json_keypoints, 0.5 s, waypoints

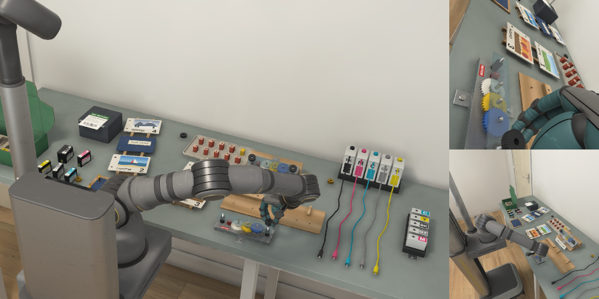R 353 -330 72, 0 0 -100, 58 82 0, 18, tips 13 23 104, 19 54 105, 5 52 105. Base. Camera -894 -551 1166, 79 24 -56, 33 -94 7
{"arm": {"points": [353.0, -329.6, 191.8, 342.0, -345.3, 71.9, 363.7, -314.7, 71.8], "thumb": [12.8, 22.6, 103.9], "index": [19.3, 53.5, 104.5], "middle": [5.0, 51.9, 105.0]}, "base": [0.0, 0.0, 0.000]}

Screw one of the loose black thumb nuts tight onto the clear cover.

{"arm": {"points": [353.3, -329.5, 182.7, 346.7, -339.0, 62.7, 359.6, -320.7, 62.6], "thumb": [14.0, 30.3, 101.9], "index": [18.5, 47.9, 102.9], "middle": [5.0, 50.0, 105.0]}, "base": [-0.1, 0.1, 0.000]}
